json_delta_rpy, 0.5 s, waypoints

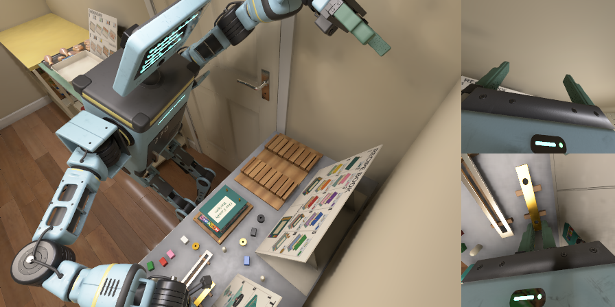R 485 -494 9, -1 0 -100, 96 -28 -1, 16. L 734 3 587, 77 -54 -34, -32 -78 54, 110. Base. Camera 711 -472 811, -36 53 -77, 89 44 -12

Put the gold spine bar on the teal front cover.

{"right": {"position": {"x": 0.0, "y": 0.0, "z": 30.0}, "grip": 0.00}, "left": {"position": {"x": 0.1, "y": -0.7, "z": -0.8}}, "base": {"forward": -0.4, "left": 0.3, "turn_left": 0.0}}
